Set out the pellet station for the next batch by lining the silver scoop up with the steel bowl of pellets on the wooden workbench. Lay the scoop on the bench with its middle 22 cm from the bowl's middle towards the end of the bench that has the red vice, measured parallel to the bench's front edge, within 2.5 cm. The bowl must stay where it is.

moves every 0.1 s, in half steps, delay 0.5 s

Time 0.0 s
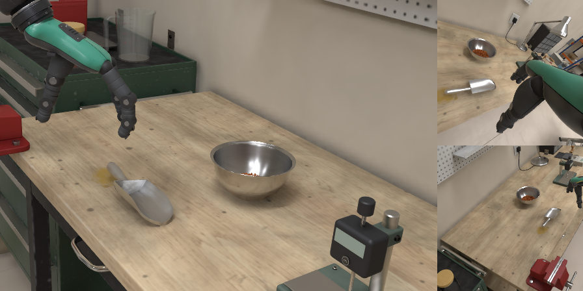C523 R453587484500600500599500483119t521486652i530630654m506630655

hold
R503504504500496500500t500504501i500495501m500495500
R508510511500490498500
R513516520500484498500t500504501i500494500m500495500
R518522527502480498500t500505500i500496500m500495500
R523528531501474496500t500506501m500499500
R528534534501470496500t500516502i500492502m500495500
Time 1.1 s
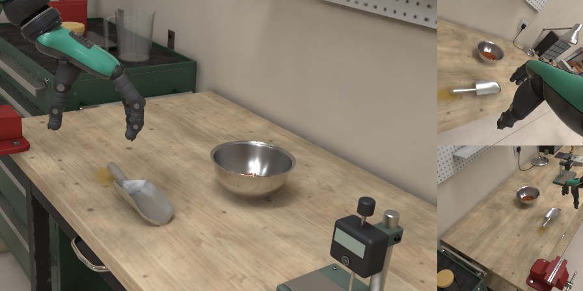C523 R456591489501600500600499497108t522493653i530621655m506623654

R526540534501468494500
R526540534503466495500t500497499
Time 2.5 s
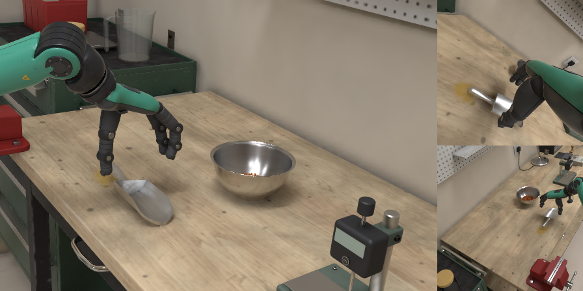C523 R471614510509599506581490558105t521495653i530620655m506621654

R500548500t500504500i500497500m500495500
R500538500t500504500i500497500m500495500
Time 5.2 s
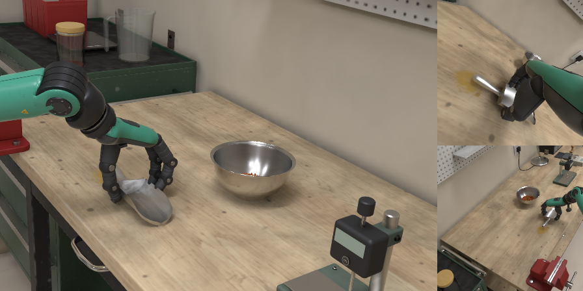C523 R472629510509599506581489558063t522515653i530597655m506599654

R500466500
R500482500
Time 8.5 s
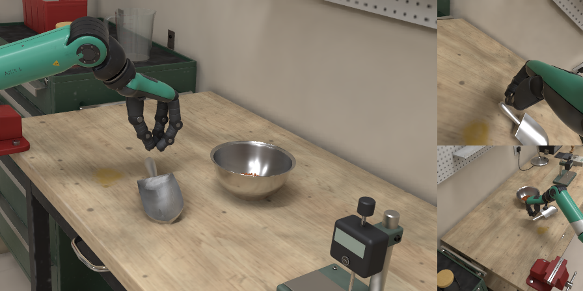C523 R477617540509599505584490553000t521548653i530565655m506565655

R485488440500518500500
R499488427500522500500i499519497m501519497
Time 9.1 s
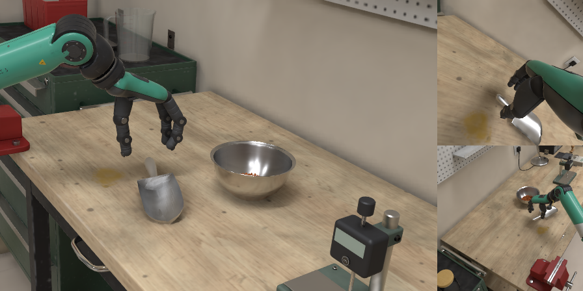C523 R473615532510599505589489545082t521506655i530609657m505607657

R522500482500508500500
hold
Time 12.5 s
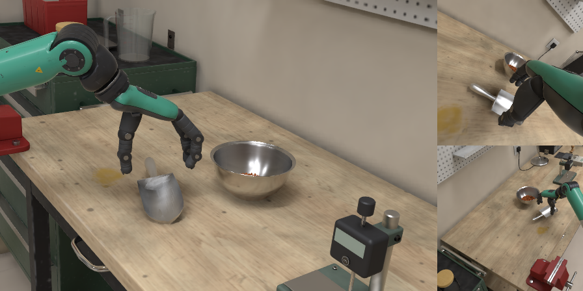C523 R481618514510599503596489526097t521499653i529617655m506617654

Rt500504500i500496500m500495500
Rt500504500i501496500m500495500
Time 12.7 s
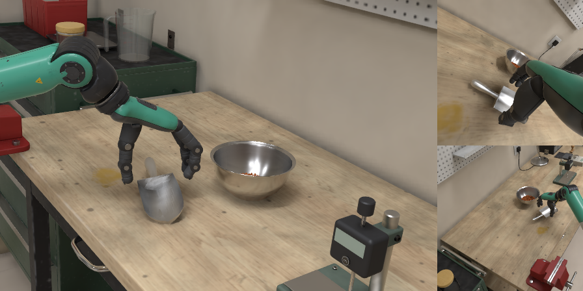C523 R481624514510599503596490525093t521501653i529615655m506614654

Rt500504500i501496500m500495500
Rt500504500i500496500m500495500
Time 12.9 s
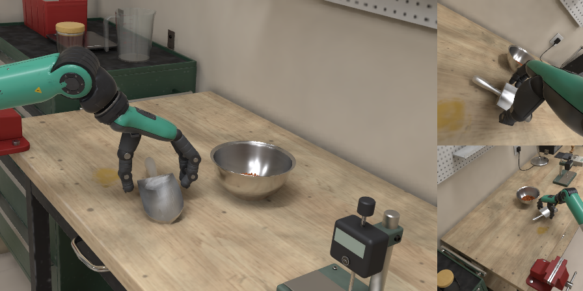C523 R481628514510599503596490525087t521504653i529612655m506611654

R500500500t500504500i500496500m499495500
Rt500504500i500496500m499495500
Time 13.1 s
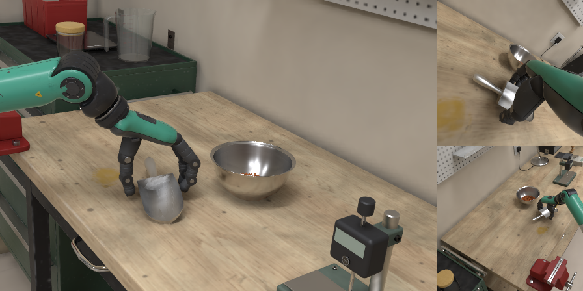C523 R481629514510599503596490525082t521506653i529610655m506607654

Rt500504500i500496500m500499500
Rt500499500i500495500
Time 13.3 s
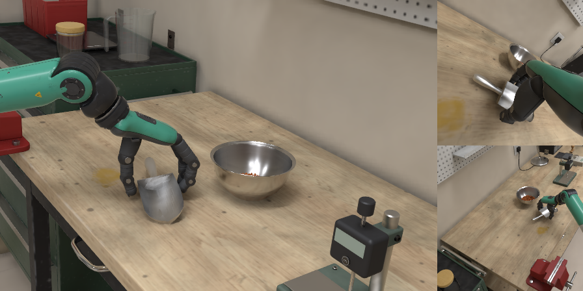C523 R481629514510599503596490525076t521509653i530607655m506604655

Ri500495500
Ri500495500
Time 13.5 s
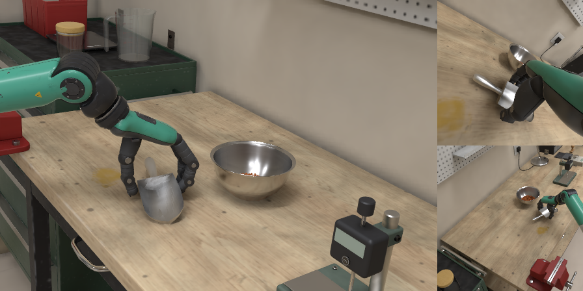C523 R481629514510599503596489525072t521511653i530605655m506601655

Rt500503500i500499500
Rt500509500i500498500m500498500
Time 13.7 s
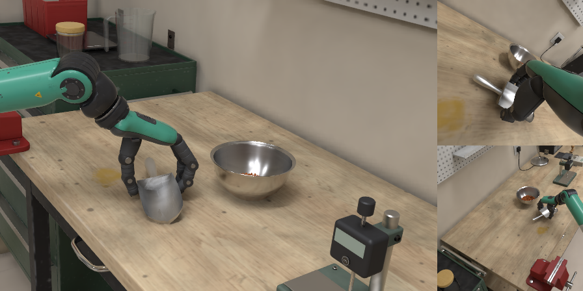C523 R481629514510599503596489525069t522512653i530602655m505599655

Rt501513499i500495499m500496499
Rt501513499i500493499
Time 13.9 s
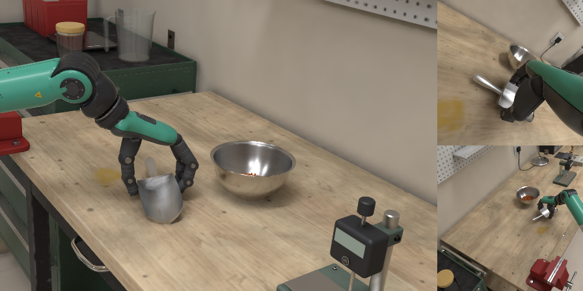C523 R481629514510599503596489525068t521511653i530599655m506600655

Rt501513499i500491499m500494499
hold
hold
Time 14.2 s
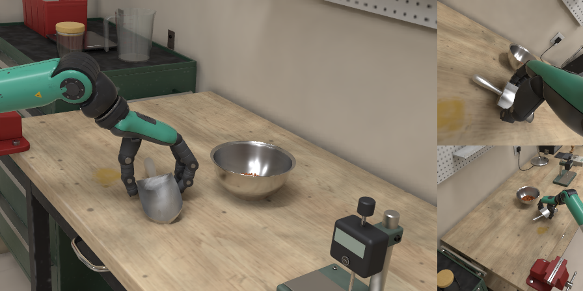C523 R481629514510599503596489525068t521510653i530598655m506600655

R500490500
R500478500
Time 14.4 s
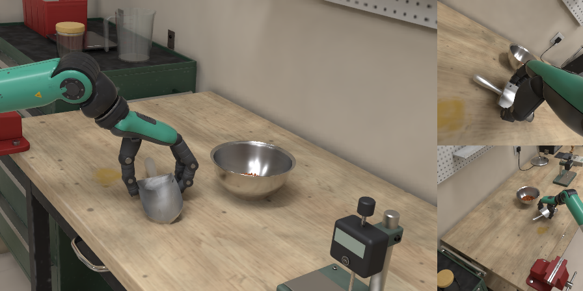C523 R481629514510599503596490525065t521513653i530598655m506600655

R500464500
R500454500
R500456500
R500468500
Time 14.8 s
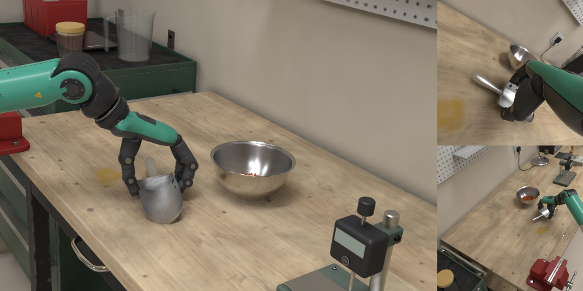C523 R481629514510599503596490525064t522514653i530598655m506599654

R500484500
R500494500
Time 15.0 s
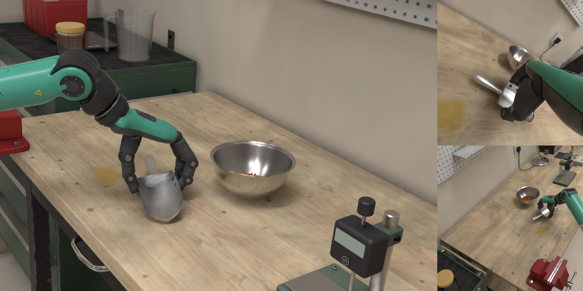C523 R481627514510599503596489525064t522514653i530598655m506599654

hold
hold
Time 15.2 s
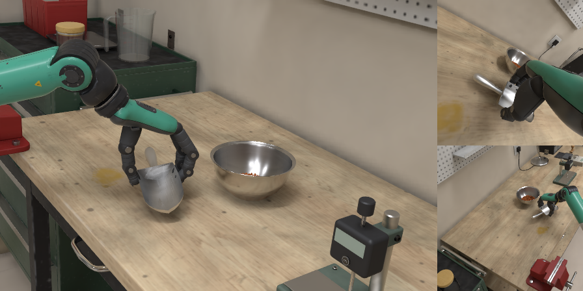C523 R481621514510599503596489525064t522514653i530598655m506599654

R494498515500498500500
R489498534500496500500
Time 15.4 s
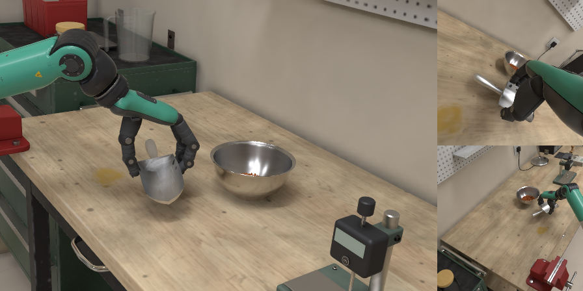C523 R481618514510599503596489525064t522514653i530598655m506599654

R486498551498494500500
R487498563498494500500
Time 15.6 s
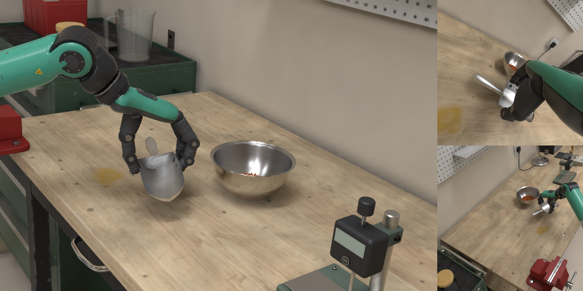C523 R481618514510599503596489525064t522514653i530598655m506599654

R490498576500492500500
R494500590502490500500
R503500595502490500500
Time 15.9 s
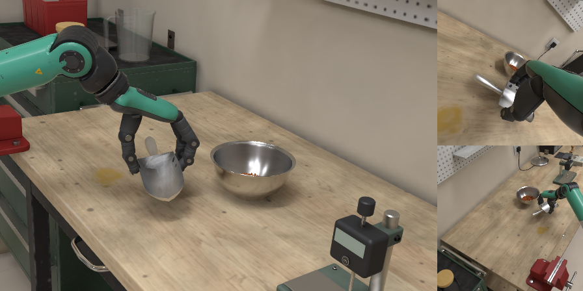C523 R480617516510599503596489526064t522514653i530598655m506599654

R511500595500490500500
R524502591500490500500
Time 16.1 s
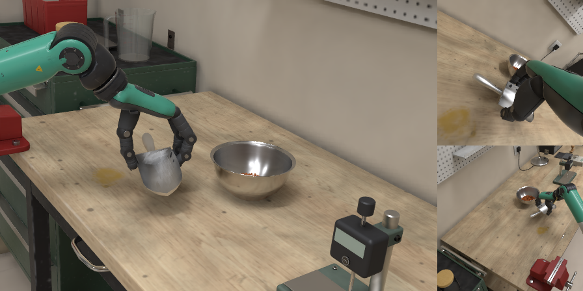C523 R479618520510599503596490528064t522514653i530598655m506599654

R536504588500492500500
R549506579502492500500
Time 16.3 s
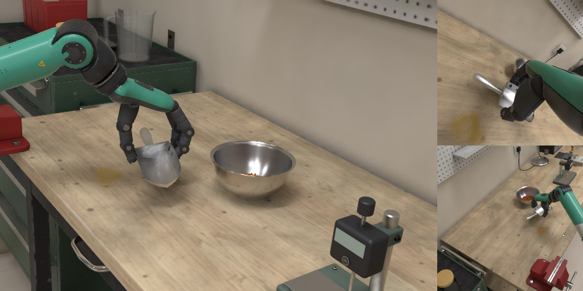C523 R478617529510599503595490530064t522514653i530598655m506599654

R555508568502490498500
R553518555502492498500
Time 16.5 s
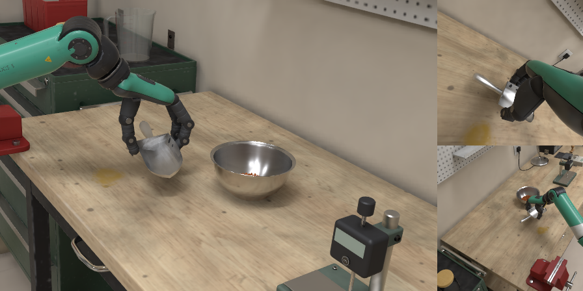C523 R478618539510599504593490534064t522514653i530598655m506599654

R543528540502494498500
R524534523
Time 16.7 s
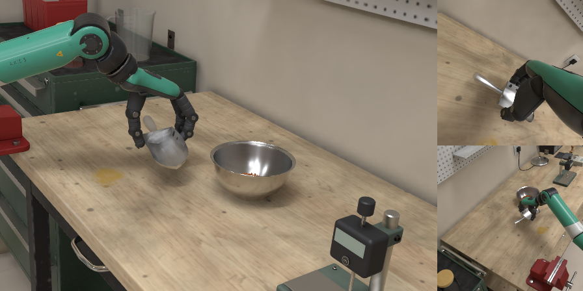C523 R481618552509600503592490538064t522514653i530598655m506599654

R509532509
R504526501
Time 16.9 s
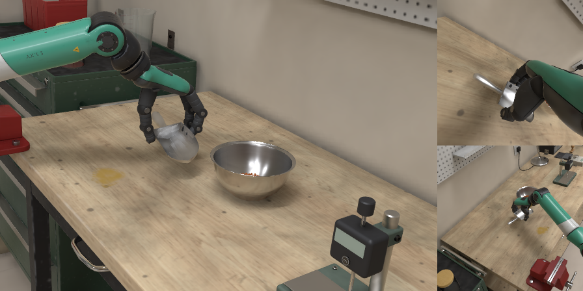C523 R487619561509600504591491541064t522514653i530598655m506599654

R502516498
hold
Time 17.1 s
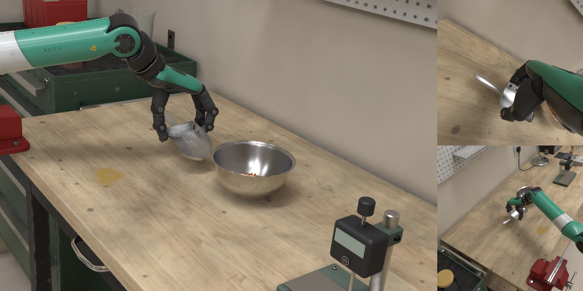C523 R491621565508600504590491544064t522514653i530598655m506599654

hold
hold
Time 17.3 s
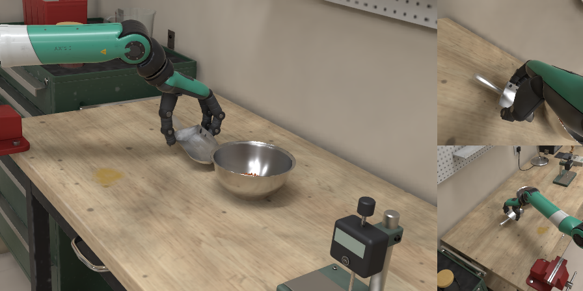C523 R494625569508600505589490545064t522514653i530598655m506599654

Rt499512499
R502500500t499509499i500494499m500496499
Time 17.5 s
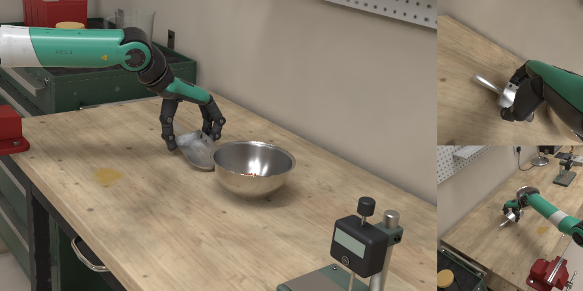C523 R494629569509599505589490545064t522514653i530598655m506599654

Rt500503500i500498500m500499500
R500500500t501500500i500501500m500501500
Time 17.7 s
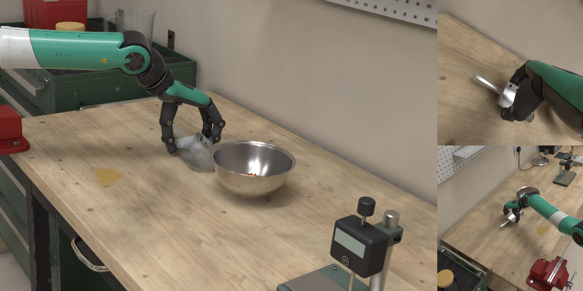C523 R494629569509599505589489545064t522514653i530598655m506599654

Rt501499500i500502500m500502500
Rt500499500i500502500m500502500
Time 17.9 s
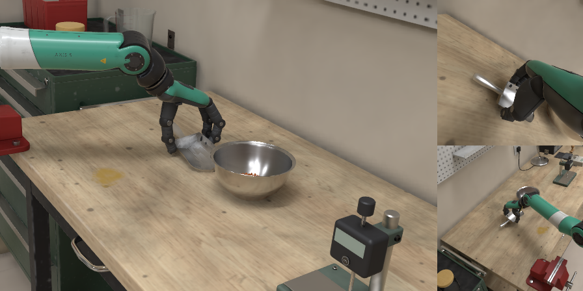C523 R494629569509599505589489545064t522514653i530598655m506599654

Rt500498500i500502500m500502500
Rt500495500i500507500m500506500
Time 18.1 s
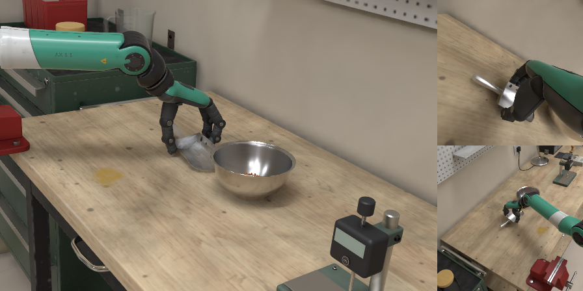C523 R495629569510599505589489545064t521513653i530597654m506599654

R500492500t500490500i500512500m500511500
R500480500t500486500i500516500m500515500
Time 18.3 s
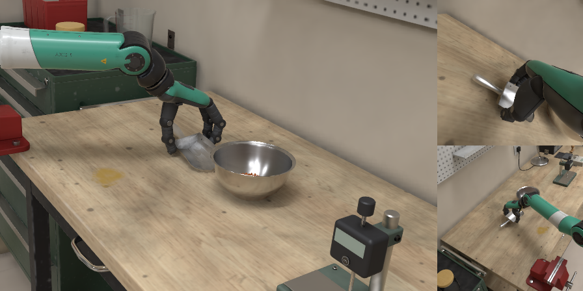C523 R495629569510599505589489545068t522512653i530600655m506601654

R500464500t500484500i500514500m500517500
R498452500t500490500i500511500
R493436497
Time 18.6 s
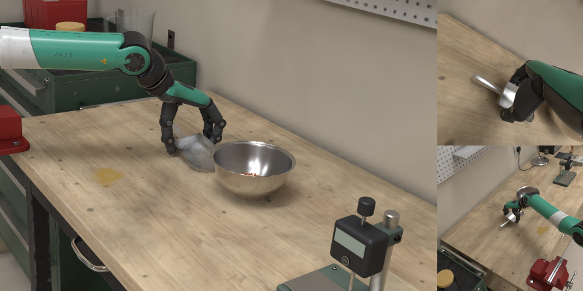C523 R495629569510599505589489545070t522511653i530601655m506602654

R489426494
R480430489
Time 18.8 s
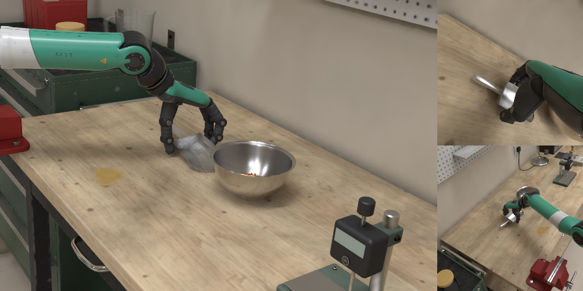C523 R495629569509599505589489545080t521507653i530607655m506607655

R474440488
R476454488
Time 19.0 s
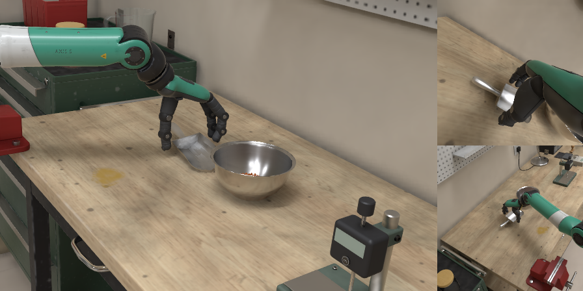C523 R495625569510599505589489545101t521496653i530618655m506618655

R482466491
R491484495
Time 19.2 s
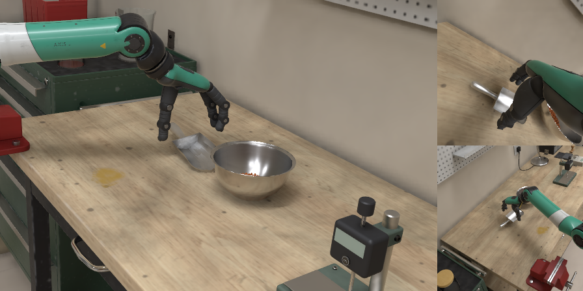C523 R494618568510599505589489545111t521492653i530623655m506623655

R498496498
R500500500
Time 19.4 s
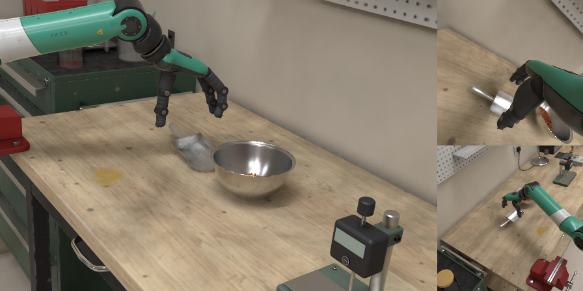C523 R491608567510599505589489545111t521492653i530624655m506624655

hold
hold
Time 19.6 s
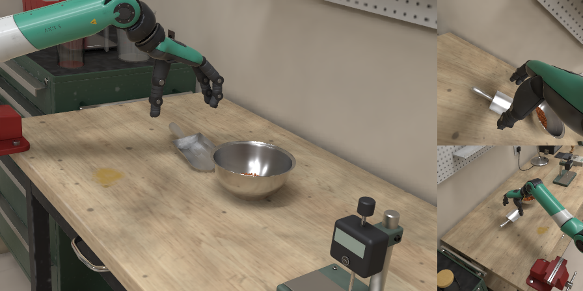C523 R489604566510599505589489545111t521492653i530624655m506624655

hold
hold
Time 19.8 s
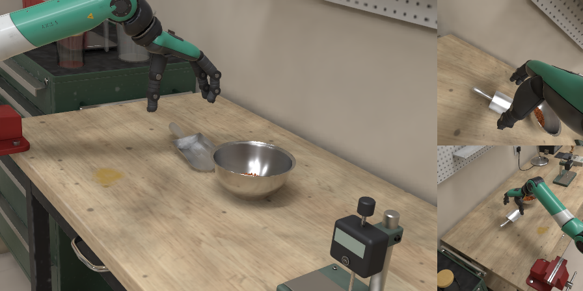C523 R488602565510599505589489545111t521492653i530624655m506624655

hold
hold
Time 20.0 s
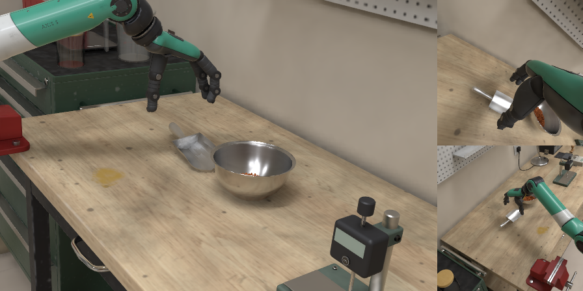C523 R488602565510599505589489545111t521492653i530624655m506624655

hold
hold
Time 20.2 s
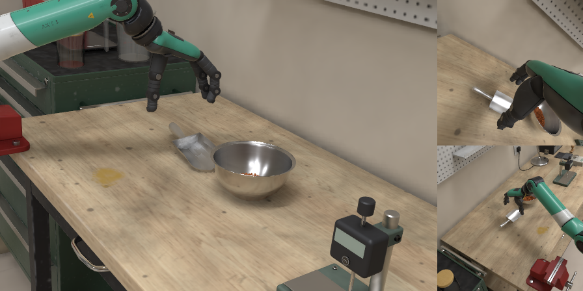C523 R488602565510599505589489545111t521492653i530624655m506624655

hold
hold
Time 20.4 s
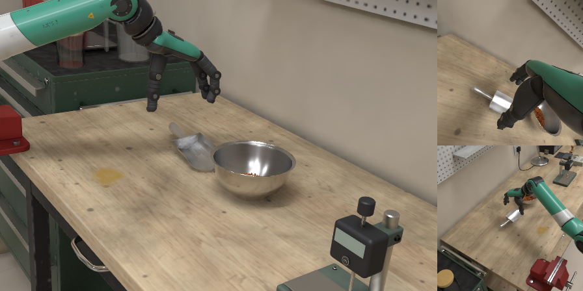C523 R488602565509599505589489545111t521492653i530624655m506624655

hold
hold
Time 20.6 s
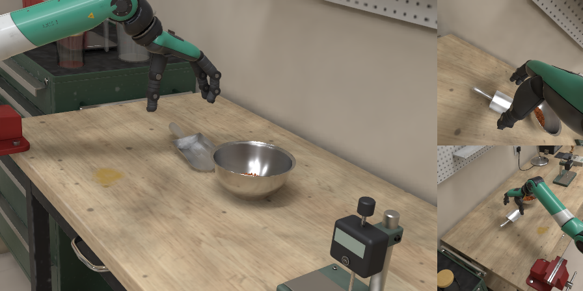C523 R488602565509599505589489545111t521492653i530624655m506624655

done
